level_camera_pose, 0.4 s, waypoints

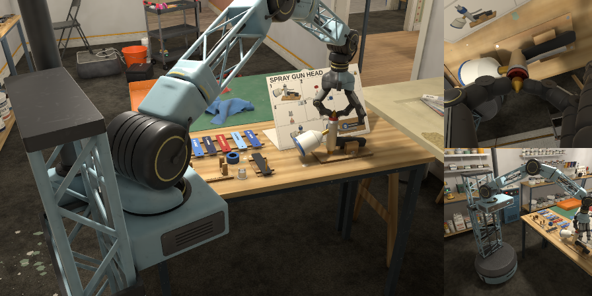R 388 653 1372, -1 100 0, 98 1 -18, 13, tips 0 -20 157, 30 107 171, 0 16 160, -30 95 176. Base. Camera 1628, -2 49 87, 100 4 0
R597663593499600500598501482013t500500500i500500500m500500500r500500500 B500500500

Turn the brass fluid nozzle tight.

R597663593499600499559500419000t500504498i500501500m500493497
